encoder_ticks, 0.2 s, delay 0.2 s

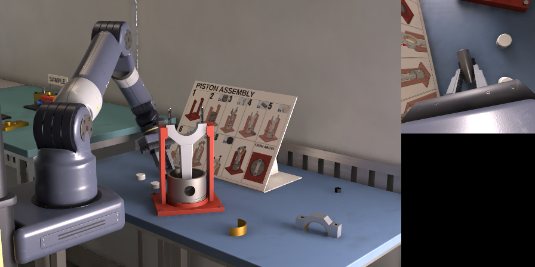R joints -31 67 61 -27 70 134, 551 182 22, 0 -50 -87, -100 -1 0, 28. Torso joints 523. Base. Camera -734 -1214 624, 69 68 -25, 70 -72 0
1698,2810,2743,1740,2846,3572,28,523,0,0,2048

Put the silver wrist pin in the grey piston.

1699,2779,2755,1745,2863,3567,0,523,0,0,2048
